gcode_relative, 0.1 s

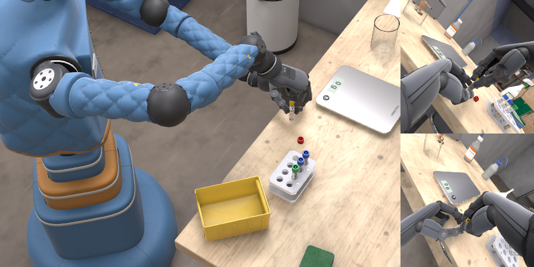R 653 -258 76, 0 0 -100, 96 -28 1, 5, tips 19 34 123, 24 53 125, 6 58 124, -14 43 57. L 653 -256 40, 3 -99 -10, -100 -3 0, 8, tips 17 -32 123, 24 -57 124, 6 -56 124, -13 -42 57. Camera 314 -1375 1409, 5 62 -78, 98 -17 -7

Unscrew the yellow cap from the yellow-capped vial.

T1 G91 G1 X0.0 Y0.1 Z0.0 A0.0 B0.0 C0.0 S0.0
T2 G91 G1 X0.0 Y0.1 Z0.0 A0.0 B0.0 C0.0 S0.0
